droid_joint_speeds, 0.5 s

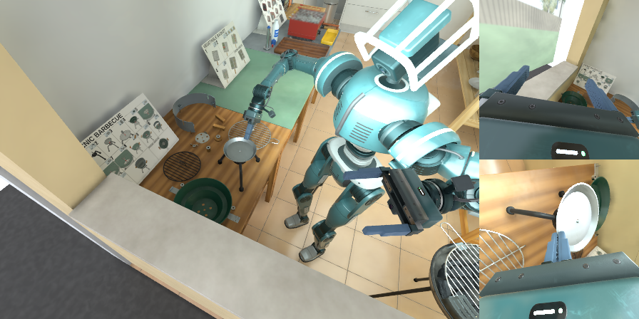R joints 11 74 -25 128 -109 48 -92, 417 -242 171, 47 45 -76, 54 53 65, 1. L joints 57 126 -37 141 66 -8 -125, 394 320 530, 95 -30 -7, -30 -95 1, 110. Torso joints 501. Base. Camera 692 451 941, -20 -59 -78, -95 33 0

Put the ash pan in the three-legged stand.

[-0.03, -0.02, -0.02, -0.02, -0.03, -0.03, -0.02, 1.00, 0.00, 0.00, 0.00, 0.00, 0.00, 0.00, 0.00, 0.00, 0.000, 0.000, 0.000, 0.000]
